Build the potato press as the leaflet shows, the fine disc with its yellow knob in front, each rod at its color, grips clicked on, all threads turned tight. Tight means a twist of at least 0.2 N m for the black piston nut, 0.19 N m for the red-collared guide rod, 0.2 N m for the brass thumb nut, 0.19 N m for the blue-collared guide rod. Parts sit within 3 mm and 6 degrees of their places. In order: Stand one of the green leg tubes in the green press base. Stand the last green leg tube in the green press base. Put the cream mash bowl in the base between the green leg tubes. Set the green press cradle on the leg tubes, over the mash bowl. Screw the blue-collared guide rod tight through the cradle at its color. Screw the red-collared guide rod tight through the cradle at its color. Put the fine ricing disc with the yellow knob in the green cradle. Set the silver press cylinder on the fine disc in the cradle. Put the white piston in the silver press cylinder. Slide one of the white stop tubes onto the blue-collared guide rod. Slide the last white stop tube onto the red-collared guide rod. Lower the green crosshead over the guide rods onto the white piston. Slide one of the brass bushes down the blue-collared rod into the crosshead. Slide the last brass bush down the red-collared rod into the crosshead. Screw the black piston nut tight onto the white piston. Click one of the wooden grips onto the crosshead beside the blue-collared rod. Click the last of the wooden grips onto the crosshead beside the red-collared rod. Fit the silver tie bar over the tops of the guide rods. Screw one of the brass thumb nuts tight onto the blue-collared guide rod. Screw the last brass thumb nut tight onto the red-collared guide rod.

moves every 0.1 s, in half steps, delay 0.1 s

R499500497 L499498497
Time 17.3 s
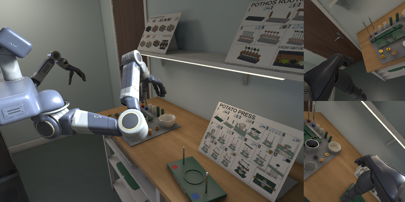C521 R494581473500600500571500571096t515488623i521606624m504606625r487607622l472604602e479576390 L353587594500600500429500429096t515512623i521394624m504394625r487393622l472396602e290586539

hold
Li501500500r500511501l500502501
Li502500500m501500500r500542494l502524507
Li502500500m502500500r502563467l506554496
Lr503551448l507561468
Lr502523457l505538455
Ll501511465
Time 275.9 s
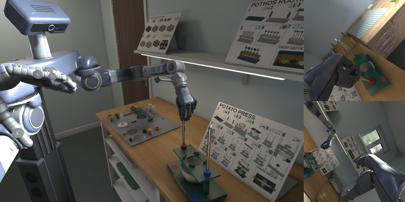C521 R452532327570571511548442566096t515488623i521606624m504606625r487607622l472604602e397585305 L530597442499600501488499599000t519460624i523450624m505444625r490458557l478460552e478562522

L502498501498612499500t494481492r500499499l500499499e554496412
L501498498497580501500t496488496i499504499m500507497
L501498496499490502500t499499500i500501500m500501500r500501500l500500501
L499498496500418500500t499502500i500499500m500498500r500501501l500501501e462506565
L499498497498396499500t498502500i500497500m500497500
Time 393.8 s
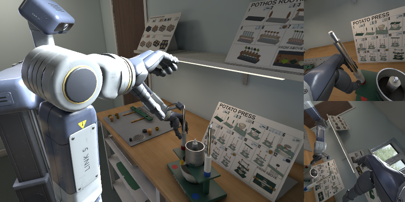C521 R504533349557571542513442581096t515488623i521606624m504606625r487607622l472604602e465585305 L528618444527595486447502416033t514477624i524429625m507429625r490460565l478462558e473560500

L459514567503506505500t501501500i499499500m500499500l501500501e466490558
L454522582503506505500e452496570
L454526588502506507500i500499500e442502576
L456528589502508507500e437498570
L456530589504508506500i500499500m500499500e431498568
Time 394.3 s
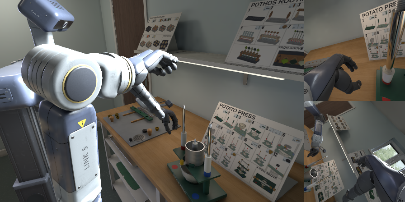C521 R504533349557571542513442581096t515488623i521606624m504606625r487607622l472604602e465586306 L516625467520597487441501419035t515478624i524428625m507428625r490460566l479461559e458559521

L460524590504506506500e430490559
L461524593504506506500t500501500e422488559
L461524594504508506500e418486551
L461522594503508505500e417484542
L463520593503506505500e416482538
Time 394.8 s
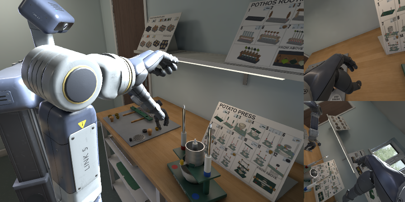C521 R504532349557571542513442581096t515488623i521606624m504606625r487607622l472604602e465585305 L506632493514598489435501424037t515479624i523428625m507427625r490460566l479461559e436555537

L463520593503506503500i500499500e422480527
L464518596505508504500e424474521
L464518596505508504500t500501500m500499500e425478516
L465518594503508503500e431476511
L466516596503508503500
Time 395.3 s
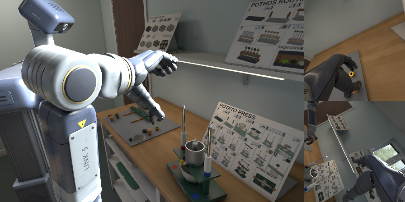C521 R504532349557571542513442581096t515488623i521606624m504606625r487607622l472604602e465585305 L496638520510599492430501429038t515480624i523427625m507427625r490460566l479461559e414549542

L466514596503508503500
L464514596503506505500i500499500e461474498
L464512596503506503500e472470495
L467512594503508503500e470480496
L465512594505508504500e465502499
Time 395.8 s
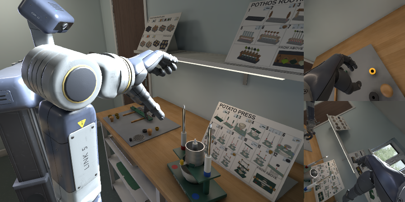C521 R504532350557571541513442581096t515488623i521606624m504606625r487607622l472604602e465585306 L488641544506600494425500434039t515480624i524426625m507426625r490460566l479461559e404543542

L463512595505508504500t500501500m500499500e468514500
L463512595503508503500e473508500
L464510591504508501500e485506499
L466508584504506501500e487512500
L468508580503506503500e470542501
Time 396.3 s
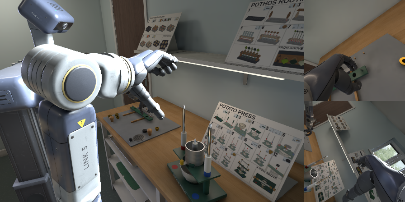C521 R504532350557571541513442581096t515488623i521606624m504606625r487607622l472604602e465585306 L477645572502600497420500439040t515481624i524426625m507425625r490460566l479461559e396545542

L466508586503506503500
L461510588504508501500
L463510581504506501500
L468510565504504501500
L479508544504504501500
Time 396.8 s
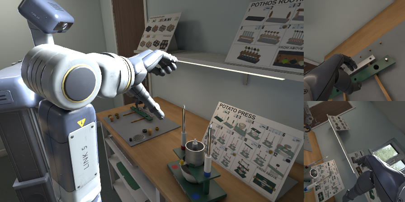C521 R504532350557571541513442581096t515488623i521606624m504606625r487607622l472604602e465585306 L468648595500600499418500443040t515481624i524426625m507425625r490460566l479461559e388564541

L488504523
L495500509
hold
hold
L496498499500500500500
hold
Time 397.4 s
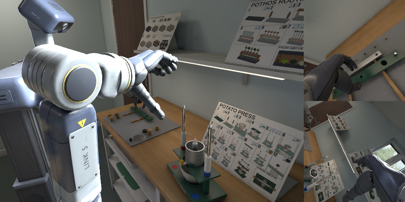C521 R504532350557571541513442581096t515488623i521606624m504606625r487607622l472604602e465585306 L466649598500600500417500444040t515481624i524426625m507425625r490460566l479461559e388567540

hold
L501498498e496524494
Le489546488
Le490552484
Le495552484
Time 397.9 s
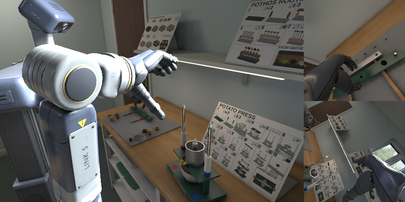C521 R504533350557571541513442581096t515488623i521606624m504606625r487607622l472604602e465585306 L467649598500600500417500444040t515481624i524426625m507425625r490460566l479461559e387572539

Le499552483
Le504552482
Le509552480
Le513550479
Le516548478
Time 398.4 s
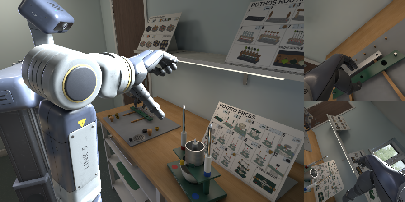C521 R504532350557571541513442581096t515488623i521606624m504606625r487607622l472604602e465585306 L467649598500600500417500444040t515481624i524426625m507425625r490460566l479461559e387589533

Le520546479
Le518536483
hold
hold
hold
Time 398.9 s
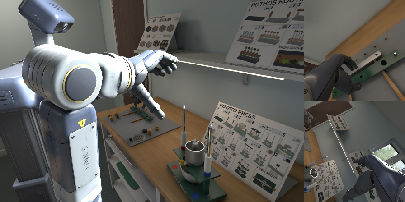C521 R504532350557571541513442581096t515488623i521606624m504606625r487607622l472604602e465585305 L467649598500600500417500444040t515481624i524426625m507425625r490460566l479461559e390597529

L498508499
L498520499
L499532497
L499536497500502500500
L495530496
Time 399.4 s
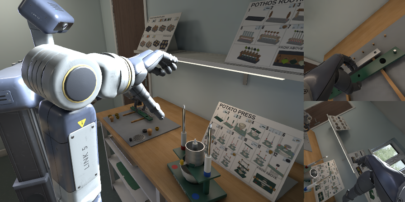C521 R504532350557571541513442581096t515488623i521606624m504606625r487607622l472604602e465585305 L466655598500600500417500445040t515481624i524426625m507425625r490460566l479461559e392599528

L490518492
L487510494
L489506494
hold
L497500497m499501500
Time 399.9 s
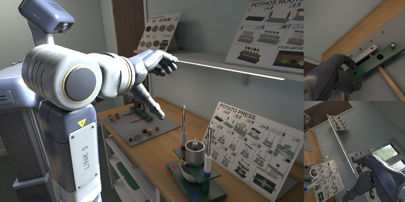C521 R504532350557571541513442581096t515488623i521606624m504606625r487607622l472604602e465585305 L465659597500600500417500445041t515481624i524425625m507425625r490460566l479461559e391601526

Lt500496500i500499500
Lm499500500
Lt500496500m501500500
Lt500497500m501500500
Lt500497500
hold
Lt500497500
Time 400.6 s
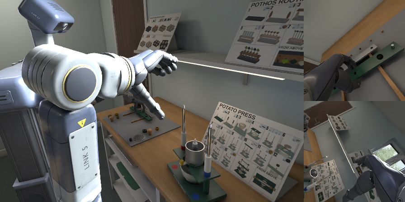C521 R504532350557571541513442581096t515488623i521606624m504606625r487607622l472604602e465585305 L465659597500600500417500445035t515474624i524424625m507424625r490460566l479461559e391601526

hold
Lt500498500
Lt500500499i500501500m500502500
Lt500495499i500504500m500504499r500500498l500499499
Lt501491497i499506499m499507498r500500497l500500497
Lt501491498l501500497
L498492499t501491498i499506499r500500497l501499497
L498484499m500506499r500500497l501499498
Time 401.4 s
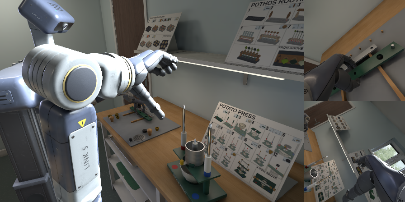C521 R504532350557571541513442581096t515488623i521606624m504606625r487607622l472604602e465585305 L465659597500600500417500445030t515471623i523426625m506426625r490460563l479461556e391601526

L498470499l500500498
L498462499t500490498r500500497l500500498
L498466499t500489497l500500498
L499476497
L499486497m500506498r500499498l500499498
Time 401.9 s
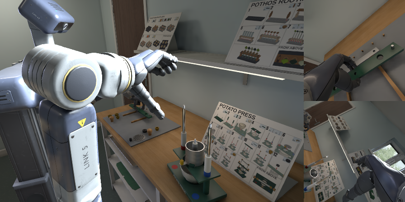C521 R504532350557571541513442581096t515488623i521606624m504606625r487607622l472604602e465585305 L464652597500600500417500445030t515471624i523426625m506427625r490460559l479460553e389599527

hold
hold
Lr499499499l500499499
hold
hold
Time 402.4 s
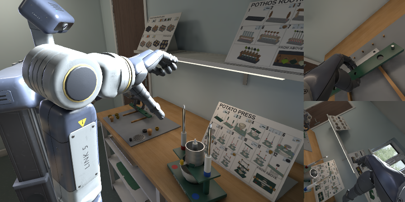C521 R504532350557571541513442581096t515488623i521606624m504606625r487607622l472604602e465585305 L464651597500600500417500445030t515471624i523426625m506427625r490459557l478459551e389599527

L499496496i500505499r500499499
L500496494
hold
hold
hold
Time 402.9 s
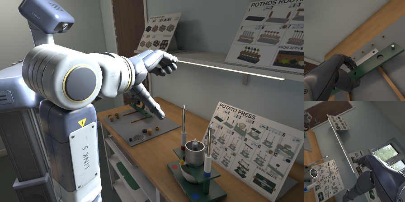C521 R504532350557571541513442581096t515488623i521606624m504606625r487607622l472604602e465585305 L465651596500600500417500445030t515471624i523426625m506427625r490458556l478459551e389599527

L502488494
L505476485
L515464467
L523458449e487498496
L533452433e487498496
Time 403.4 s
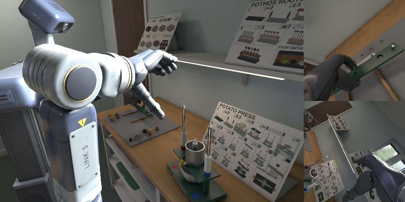C521 R504532350557571541513442581096t515488623i521606624m504606625r487607622l472604602e465585306 L468645590500600500417500445030t515471624i523427625m506427625r490458556l478459551e387599526

L538446422e492500498
L542448417500502500500e500502500
L542450417e508500502
L542450417498502499500e513496506
L544450418e520494511
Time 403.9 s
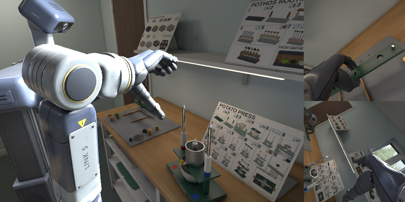C521 R504532350557571541513442581096t515488623i521606624m504606625r487607622l472604602e465585306 L480631567500600500416500446030t515471624i523427625m506427625r490458556l478459551e387599526

L542452417500502500500e527492515
L542452417e532488517
L542452417498502499500e541486518
L544452418498502499500e548482520
L542452417500502500500e554480520
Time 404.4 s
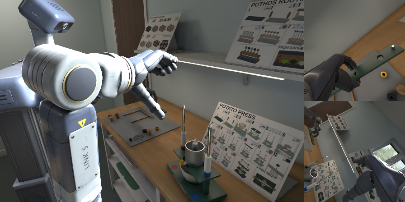C521 R504532350557571541513442581096t515488623i521606624m504606625r487607622l472604602e465585306 L492619544500600500415500447030t515471624i523427625m506427625r490458556l478459551e396596530

L542452417500504500500e561478520
L541452419e568474518
L542452417498502499500e573470514
L542452417498502499500e579468509
L542454417500504500500e583466502
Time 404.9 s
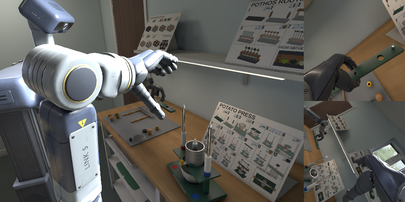C521 R504532350557571541513442581096t515488623i521606624m504606625r487607622l472604602e465585305 L505606521500600499414500449030t515471624i523427625m506427625r490458556l478459551e415589534

L542454417500504500500e585464496
L542454417e587462491
L540454416500504500500e588462482
L540452416e585460477
L538454416498504499500e584460469
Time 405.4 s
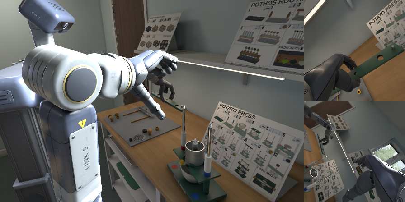C521 R504533349557571541513442581096t515488623i521606624m504606625r487607622l472604602e465585306 L517594498500600500412500452030t515471624i523427625m506427625r490458556l478459551e439578531

L538456416498504499500e580458463
L538456416500504500500
L539456414500506500500
L537458413498506499500
L535460413499506497500
